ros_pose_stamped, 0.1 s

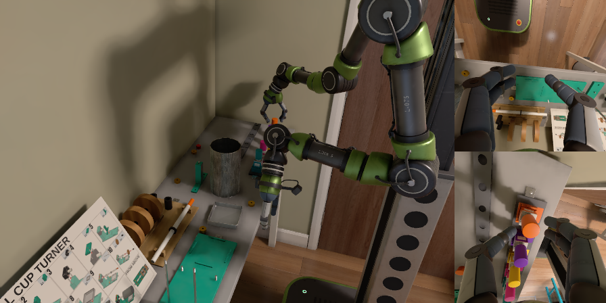R 429 -541 906, -13 -6 -99, -93 -34 14, 45, tips 0 -31 145, 12 31 147, -12 31 147. L 293 250 993, 0 0 -100, 0 100 0, 47, tips 0 33 145, 12 -31 147, -12 -31 147. Base. Camera 157 1104 1751, 25 -81 -53, -95 -30 2
right_pose: {position: {x: 0.4285, y: -0.5410, z: 0.9063}, orientation: {x: 0.817, y: -0.572, z: -0.039, w: 0.061}}
right_gripper: {position: 0.0449}
right_thumb: {thumb_x: 0.0000, thumb_y: -0.0313, thumb_z: 0.1451}
right_index: {index_x: 0.0115, index_y: 0.0305, index_z: 0.1467}
right_middle: {middle_x: -0.0115, middle_y: 0.0308, middle_z: 0.1470}
left_pose: {position: {x: 0.2931, y: 0.2495, z: 0.9928}, orientation: {x: -0.002, y: 1.000, z: 0.001, w: 0.001}}
left_gripper: {position: 0.0473}
left_thumb: {thumb_x: 0.0000, thumb_y: 0.0329, thumb_z: 0.1453}
left_index: {index_x: 0.0115, index_y: -0.0315, index_z: 0.1466}
left_middle: {middle_x: -0.0115, middle_y: -0.0315, middle_z: 0.1466}
base: {forward: 0.0000, left: 0.0000, turn_left: 0.000}

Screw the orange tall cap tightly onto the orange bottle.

right_pose: {position: {x: 0.4282, y: -0.5459, z: 0.9422}, orientation: {x: 0.817, y: -0.572, z: -0.039, w: 0.061}}
right_gripper: {position: 0.0450}
right_thumb: {thumb_x: 0.0000, thumb_y: -0.0314, thumb_z: 0.1451}
right_index: {index_x: 0.0115, index_y: 0.0309, index_z: 0.1466}
right_middle: {middle_x: -0.0115, middle_y: 0.0309, middle_z: 0.1470}
left_pose: {position: {x: 0.2930, y: 0.2496, z: 0.9928}, orientation: {x: -0.002, y: 1.000, z: 0.001, w: 0.001}}
left_gripper: {position: 0.0474}
left_thumb: {thumb_x: 0.0000, thumb_y: 0.0331, thumb_z: 0.1454}
left_index: {index_x: 0.0115, index_y: -0.0321, index_z: 0.1462}
left_middle: {middle_x: -0.0115, middle_y: -0.0321, middle_z: 0.1462}
